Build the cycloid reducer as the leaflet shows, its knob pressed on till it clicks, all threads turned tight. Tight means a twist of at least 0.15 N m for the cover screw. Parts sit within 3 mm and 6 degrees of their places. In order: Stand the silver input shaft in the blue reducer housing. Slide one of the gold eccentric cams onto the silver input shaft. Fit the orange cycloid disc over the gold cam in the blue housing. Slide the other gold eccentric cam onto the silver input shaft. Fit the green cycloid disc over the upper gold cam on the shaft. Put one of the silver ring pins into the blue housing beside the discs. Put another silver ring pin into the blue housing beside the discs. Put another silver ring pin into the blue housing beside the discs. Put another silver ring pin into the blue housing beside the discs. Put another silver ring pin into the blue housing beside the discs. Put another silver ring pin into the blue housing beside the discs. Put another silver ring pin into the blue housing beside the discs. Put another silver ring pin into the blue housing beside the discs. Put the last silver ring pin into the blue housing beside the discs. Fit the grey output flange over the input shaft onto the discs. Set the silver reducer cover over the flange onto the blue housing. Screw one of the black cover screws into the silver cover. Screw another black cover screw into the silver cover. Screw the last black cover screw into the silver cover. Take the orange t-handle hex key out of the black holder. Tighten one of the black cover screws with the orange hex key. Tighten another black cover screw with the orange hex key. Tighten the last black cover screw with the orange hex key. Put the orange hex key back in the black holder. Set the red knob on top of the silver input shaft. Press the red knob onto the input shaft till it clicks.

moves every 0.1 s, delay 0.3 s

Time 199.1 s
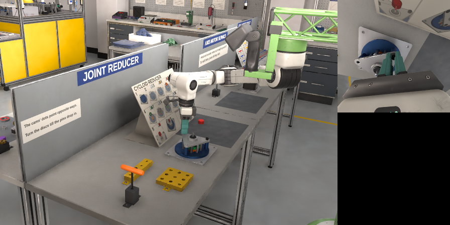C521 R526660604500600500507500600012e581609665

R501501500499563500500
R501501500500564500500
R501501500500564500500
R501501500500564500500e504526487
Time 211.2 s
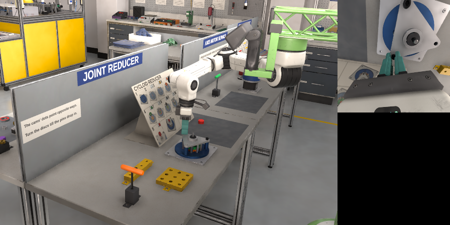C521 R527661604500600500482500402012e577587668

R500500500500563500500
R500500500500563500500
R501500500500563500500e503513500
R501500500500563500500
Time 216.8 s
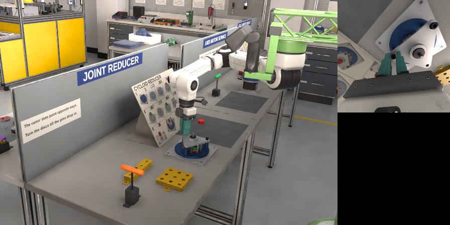C521 R527661604500600500555500417017e577584667

hold
hold
R501500499500525500500
R500500499500550500500
R500500499500562500500e502510501
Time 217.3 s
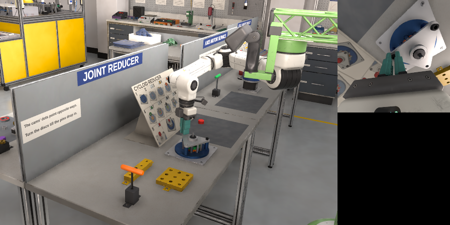C521 R527661604500600500556500417011e577584667

R500500499500563500500
R500500499500564500500
R500500499500564500500
R500500499500564500500e503513501
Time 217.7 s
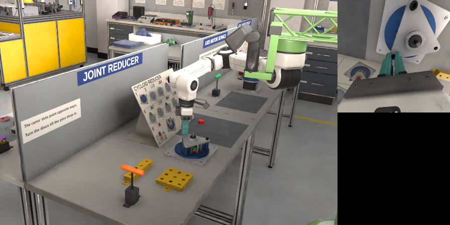C521 R527661604500600500493500400011e577586667

R500500500500564500500
R500500500500564500500
R501500500500563500500
R501500500500563501500
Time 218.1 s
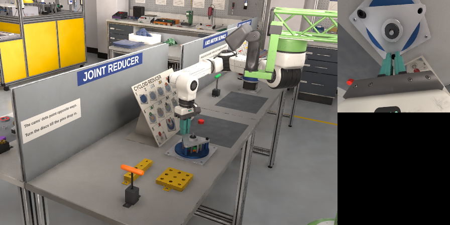C521 R527661604500600500418500443011e578590667

R501500500500563501500e504513500
R501500500500563500500
R501500500500563500500
R501500499500563500500
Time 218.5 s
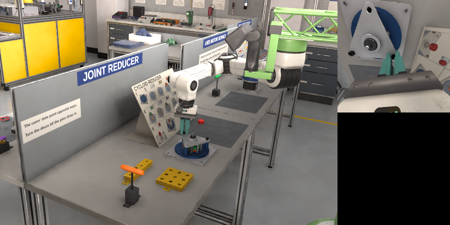C521 R527661604500600500404500529011e578594667

R501500499499562500500e504517498
R501500499499562500500
R501500500499563500500
R501500499500563500500
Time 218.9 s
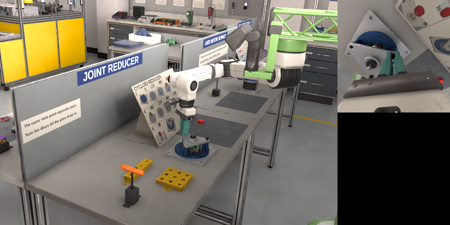C521 R527661604500600500463500593011e579599667

R501500499500563500500e503520496
R501500499499563500500
R501500499499562500500
R501500499499562500500
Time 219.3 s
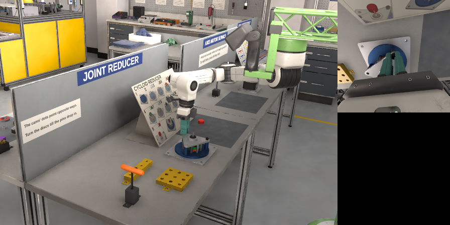C521 R527661604499600501550500587011e581605666

R501500499499563500500
R501500499499563500500
R501500499499559500510e504523491
R501500499499538500509
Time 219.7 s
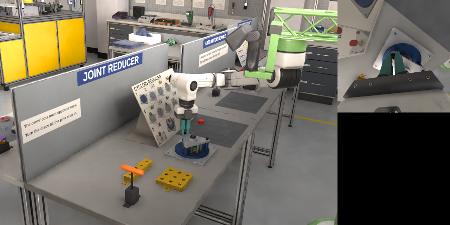C521 R527661604500600501599500516011e582613664

R501500499499515500500
hold
hold
hold
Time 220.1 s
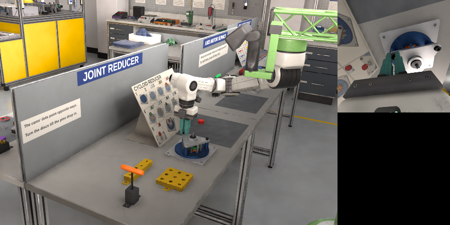C521 R527661604500600500587500451011e583620662

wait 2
R500494500500499500504e496488504
R499488499500496500500e493477507
R498487498500485500500e490467509
R496490494500473500500e487466506
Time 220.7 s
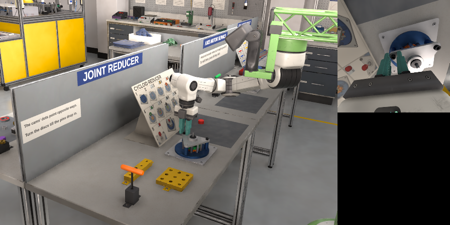C521 R527661604500600500587500451020e584621661

R491492487500462500500
R486492478500454500500
R480494470500451500500
R475496463500450500500
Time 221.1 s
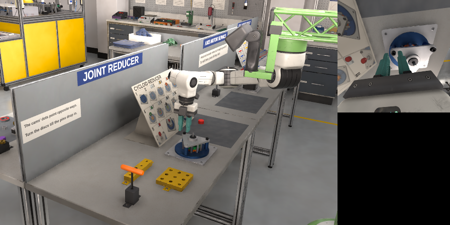C521 R526657603500600500595500469024e580609665

R471499459500451500500
R469500455500452500500
R469502454500454501500
R469503454500456501500
